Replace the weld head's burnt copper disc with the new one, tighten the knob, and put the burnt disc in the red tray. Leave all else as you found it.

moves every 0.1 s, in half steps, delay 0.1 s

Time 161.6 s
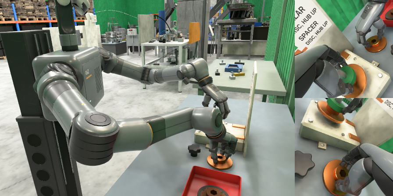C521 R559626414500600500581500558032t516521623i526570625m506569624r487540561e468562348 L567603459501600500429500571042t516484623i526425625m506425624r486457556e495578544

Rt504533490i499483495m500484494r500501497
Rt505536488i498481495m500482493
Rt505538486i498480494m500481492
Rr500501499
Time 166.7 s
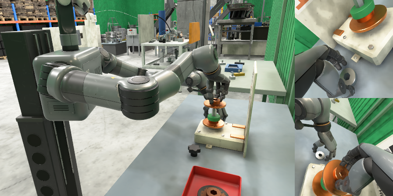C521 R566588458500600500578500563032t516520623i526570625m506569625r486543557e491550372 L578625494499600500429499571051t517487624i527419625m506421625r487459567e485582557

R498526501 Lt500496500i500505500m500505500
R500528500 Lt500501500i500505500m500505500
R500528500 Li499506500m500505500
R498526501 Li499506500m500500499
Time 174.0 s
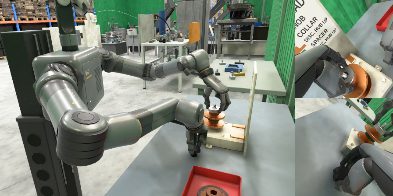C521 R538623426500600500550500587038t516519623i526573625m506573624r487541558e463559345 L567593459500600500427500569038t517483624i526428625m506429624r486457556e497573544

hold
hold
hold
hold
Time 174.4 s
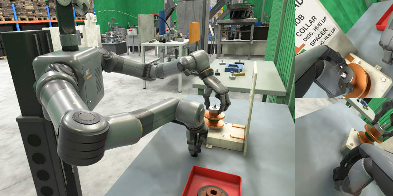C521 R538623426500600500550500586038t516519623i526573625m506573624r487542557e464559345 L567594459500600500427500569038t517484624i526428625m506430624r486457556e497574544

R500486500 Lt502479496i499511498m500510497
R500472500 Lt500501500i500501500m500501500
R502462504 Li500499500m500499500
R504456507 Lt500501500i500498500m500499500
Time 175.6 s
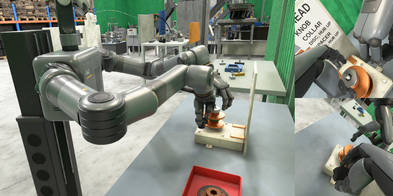C521 R548595437500600500548500588038t516519623i526573625m506573624r487542557e475551352 L568585461500600500427500569070t517497624i527410625m506410624r487459564e499570544

R530454539 L525436564
R531458540499498498500 L532452582
R531460540499496498500 L536460591500502500500
R533462539500496500500 L536458591
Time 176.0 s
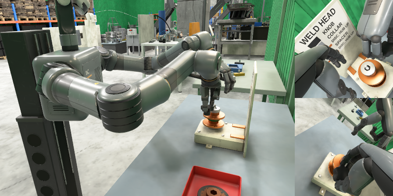C521 R554586444500600500546500589038t516519623i526573625m506573624r487542557e482549358 L574574475500600500427500569071t517497624i527410625m506410624r487460566e498565548

R534466541502496499500 L534458590
R534472541 L533458589
R529482535499498498500t506538487r500501499 L534460586502500499500
R523492529 L532464582502502499500
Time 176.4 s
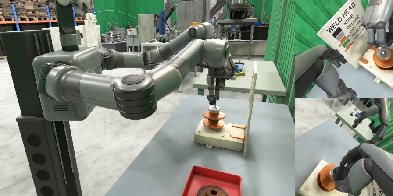C521 R563579454500600500543500590038t516519623i526573625m506573624r486542557e491546371 L583564497500600500428500569071t517497624i527410625m506410624r487460567e497557554

R518502522500498500500 L526470565
R513508513 L518478545
R507508505 L509488522
hold
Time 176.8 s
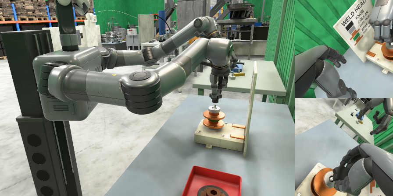C521 R566580458500600500542500591038t517519623i526573625m506573624r486543556e493547376 L587559508500600500429500570071t517497624i527410625m506410624r487460567e498553554

hold
hold
hold
R498502501
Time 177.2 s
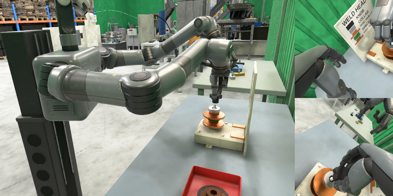C521 R566580457500600500542500591038t517519623i526573625m506573624r486543556e493547375 L587559508500600500429500570071t517497624i527410625m506410624r487460567e498553554

R496504502
R496506500
R499506498
R500508500
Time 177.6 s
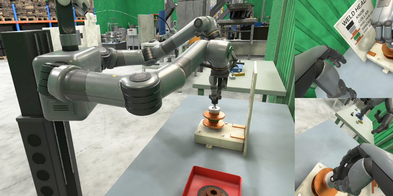C521 R565582458500600500542500591038t517519623i526573625m506573624r486543556e493547375 L587559508500600500429500570071t517497624i527410625m506410624r487460567e498553554

R500508500
R500508500
R500508500
R500508500
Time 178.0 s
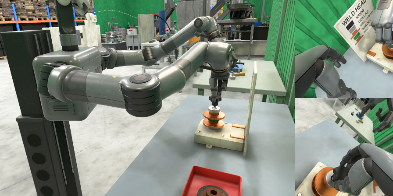C521 R566584458500600500542500591038t517519623i526573625m506573624r486543556e493548375 L587559508500600500429500570071t517497624i527410625m506410624r487460567e498553554

R500508500m500481494
R500508500e499498498
R498508501e498494496
R497504499e498498496
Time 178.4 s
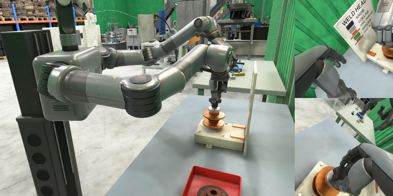C521 R566585458500600500542500591038t517519623i526573625m506573625r486543556e493549375 L587559508500600500429500570071t517497624i527410625m506410624r487460567e498553554

hold
hold
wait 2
R499504498500506500500
R499504498501540502500
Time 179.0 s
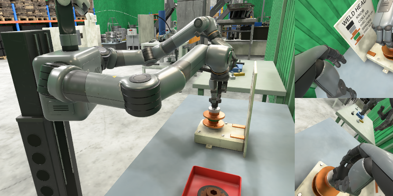C521 R566585458500600500543500590038t517519623i526573625m506573625r486543556e493548375 L587559508500600500429500570071t517497624i527410625m506410624r487460567e498553554

R497504499501578502500e490512480 Le498500501
R497506499500596500500
R497504499500596500500
R497498499500564500500
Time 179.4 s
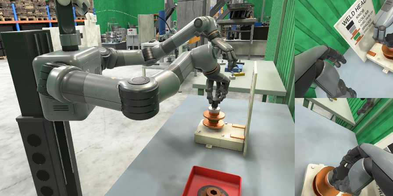C521 R566585458500600500585500552038t517519623i526573625m506573625r486543556e492549372 L587559508500600500428500570071t517497624i527410625m506410624r487460567e497553554

R497490499500526500500
R496488500
R496490500502500499500
hold
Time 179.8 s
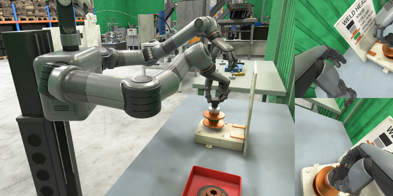C521 R566585458500600500594500534038t517519623i526573625m506573625r486543556e493549374 L587559508500600500429500570071t517497624i527410625m506410624r487460567e498553554

L496496500
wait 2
R500496500t502522495i499488498m500489497
R503502501t500502500i500499500m500499500
R504502500t500499500i500501500m500501500
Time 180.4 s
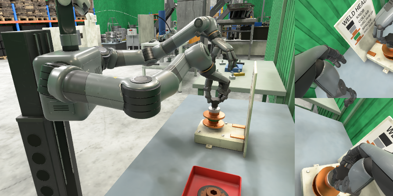C521 R566585458500600500594500535039t517518624i526574625m506574625r486543556e493549374 L587559508500600500429500570071t517497624i527410625m506410624r487460567e498553554

Rt500499500i500502500m500502500
R505504502t500499500i500502500m500502500
R508504503t500499500i500503500m500503500
R511502504t500495500i501507500m500507500r500499503
